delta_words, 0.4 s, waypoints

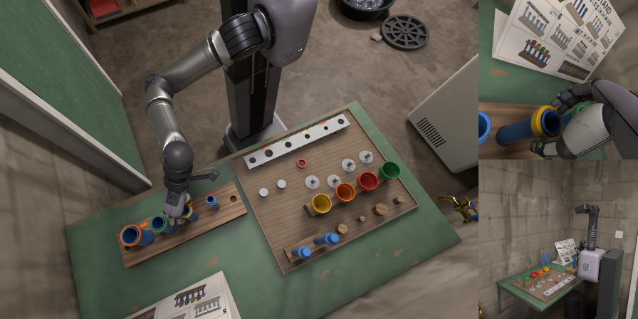R -179 702 115, -1 100 -1, -33 -1 -94, 45, tips 13 9 105, 20 67 105, 5 66 105, -8 36 47. Base. Camera 869, -3 93 36, 100 3 0

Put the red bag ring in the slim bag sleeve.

R right 1 up 6 near 1 open 8t500496500i500505500m500505500r500498506 B500500500
